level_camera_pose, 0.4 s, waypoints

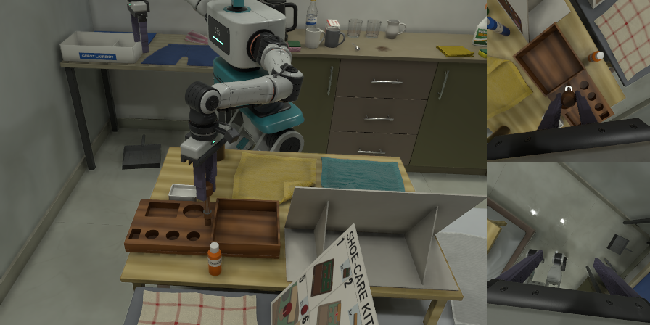R -393 551 1625, 0 100 0, -42 0 91, 128. L -84 662 841, 0 100 0, -49 0 -87, 33. Base. Camera 809, 1 56 83, 100 -2 0
R402638656500600500458500591128 L479665460500600500451500413033 B500500500

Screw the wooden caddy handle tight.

L479665460500600500402500480030
